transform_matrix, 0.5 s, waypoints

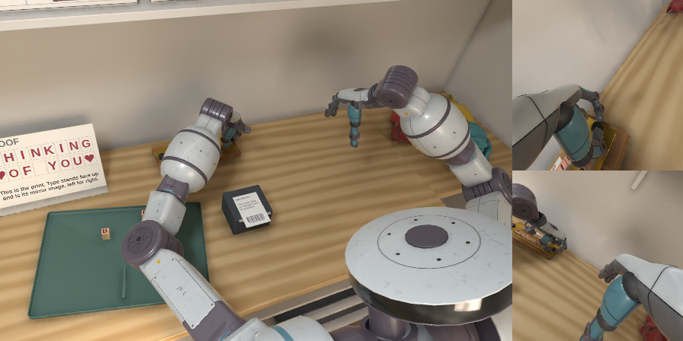R 719 -283 246, 0 0 -100, 100 0 0, 119, tips 21 -14 152, 30 130 154, 6 130 155. L 967 -24 31, 5 -4 -100, -82 57 -7, 4, tips 26 -38 133, 40 -71 135, 9 -55 78. Base. Camera -14 418 1018, 60 -35 -72, -39 -91 12
right matrix: 0.000 1.000 0.001 0.719 1.000 0.000 0.000 -0.283 0.000 0.001 -1.000 0.246; gripper: 0.119; thumb: 0.021 -0.014 0.152; index: 0.030 0.130 0.154; middle: 0.006 0.130 0.155
left matrix: -0.567 -0.822 0.052 0.967 -0.824 0.565 -0.042 -0.024 0.005 -0.066 -0.998 0.031; gripper: 0.004; thumb: 0.026 -0.038 0.133; index: 0.040 -0.071 0.135; middle: 0.009 -0.055 0.078
base: 0.000 0.000 0.000

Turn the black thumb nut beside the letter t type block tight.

right matrix: 0.000 1.000 -0.001 0.720 1.000 0.000 0.000 -0.282 0.000 -0.001 -1.000 0.245
left matrix: -0.572 -0.819 0.051 0.969 -0.820 0.570 -0.043 -0.021 0.006 -0.066 -0.998 0.027; gripper: 0.000; thumb: 0.028 -0.050 0.129; index: 0.029 -0.062 0.129
